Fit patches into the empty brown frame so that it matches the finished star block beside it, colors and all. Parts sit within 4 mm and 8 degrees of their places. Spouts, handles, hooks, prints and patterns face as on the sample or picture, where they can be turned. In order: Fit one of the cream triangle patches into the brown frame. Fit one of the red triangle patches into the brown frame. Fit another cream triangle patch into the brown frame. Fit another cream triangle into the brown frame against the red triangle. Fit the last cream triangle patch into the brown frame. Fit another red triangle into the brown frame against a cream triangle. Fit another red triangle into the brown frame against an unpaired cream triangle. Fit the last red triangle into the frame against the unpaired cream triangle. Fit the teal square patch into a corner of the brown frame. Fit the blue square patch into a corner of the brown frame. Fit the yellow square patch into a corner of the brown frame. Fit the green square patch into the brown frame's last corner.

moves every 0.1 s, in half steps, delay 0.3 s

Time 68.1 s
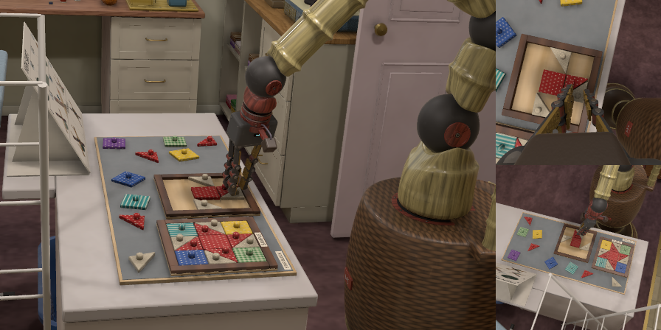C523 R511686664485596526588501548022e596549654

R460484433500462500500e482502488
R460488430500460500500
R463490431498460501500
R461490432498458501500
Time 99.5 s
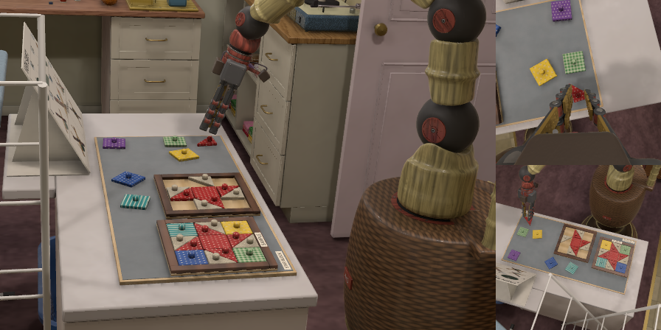C523 R493682745468595498493499600027e579556691

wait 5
R504496495
hold
hold
hold
hold
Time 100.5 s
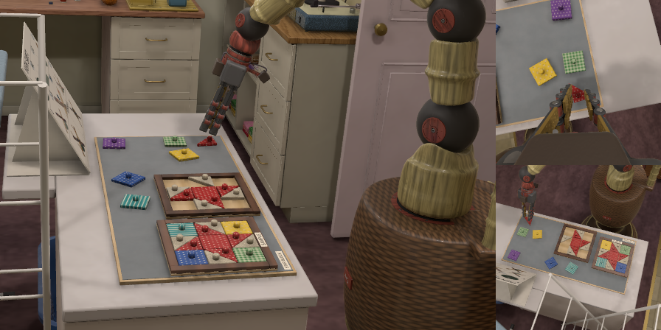C523 R493683745468595498493500600027e579556691

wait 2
R502504499
R502514499
R502520499
R502520499500500500481
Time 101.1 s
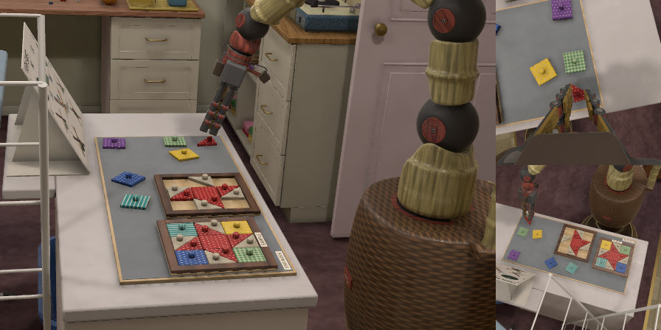C523 R493683744468595498493500600027e579556691

R503514498
R502508496
hold
R503498498
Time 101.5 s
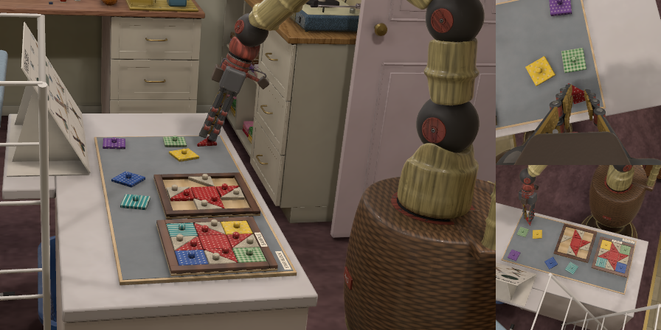C523 R492688745468595498492500600027e578558692

hold
hold
hold
R502480499
